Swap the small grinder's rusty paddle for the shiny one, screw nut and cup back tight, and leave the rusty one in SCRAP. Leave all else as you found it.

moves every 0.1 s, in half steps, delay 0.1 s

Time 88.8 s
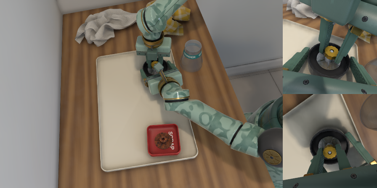C558 R499683395500600500593500464028e555614440 L499685397472537588595500530093e570651304

R500498500500606500500
R502498500500608500500
R502498500500608500500
R502498500500608500500
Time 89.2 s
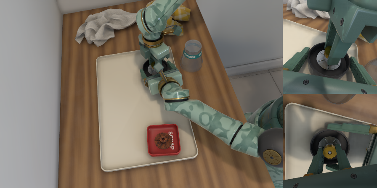C558 R499683395499600500538500408028e554612440 L499685397472537589595500530093e570651304

R502498500500608500500
R502498500500608500500
R502498500500600500500
R502498500500562500500e496488499
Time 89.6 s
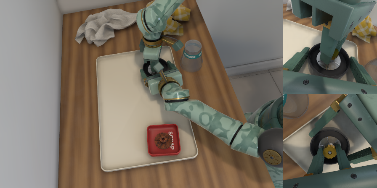C558 R499683395499600500469500405028e554611440 L499685397472537589595500530093e570651304

R502498500500522500500
hold
hold
R502498500500500500510
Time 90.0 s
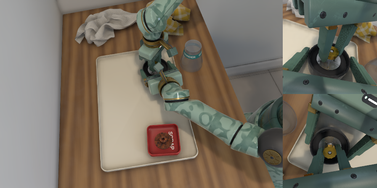C558 R499683395499600500444500417028e553610440 L499685397472537588595500530093e570651304

R502498500500500500509
hold
hold
R500500500500492500500
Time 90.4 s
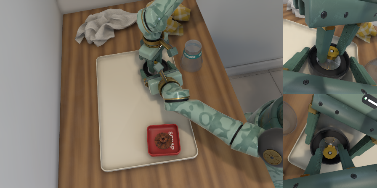C558 R499683395499600500444500417037e553610440 L499685397472537588595500530093e570651304

R500500500500454500500
R502498500500416500500
R502498500500398500500
R500500500500392500500
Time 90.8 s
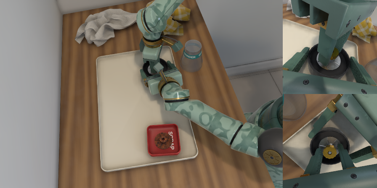C558 R499683395500600500493500400037e554611440 L499685397472537588595500530093e570651304

R500498500500390500500
R502498500500392502500
R502500500500394502500
R500500500502392500500
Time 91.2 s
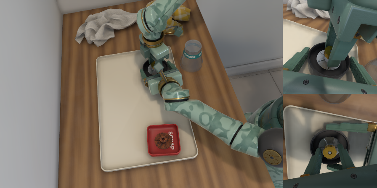C558 R499683395499600500568500427037e555614440 L499685397472537588595500530093e570651304

R500500500502392500500e499502496
R502498500500392500500
R502498502500392500500
R502498502500392500500
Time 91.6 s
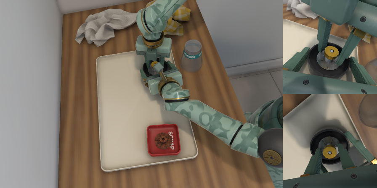C558 R499683395500600500600500499037e555615440 L499685397472537588595500530093e570651304

R500498500500392500500
R500498500500394500500
R502500500500394500500
R502500500500392500500
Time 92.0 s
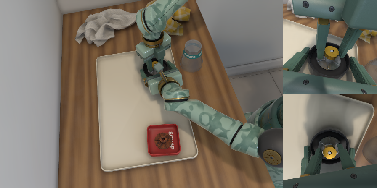C558 R499683395500600500570500572037e556617439 L499685397472537588595500530093e570651304

R500498500500392500500
R500498500500400500500e500500500
R502500500500436500500
hold
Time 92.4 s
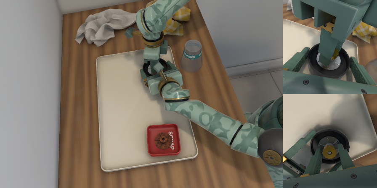C558 R499683395500600500509500600037e556618439 L499685397472537588595500530093e570651304

hold
R502498500500500502500
R502498500500500500463
hold
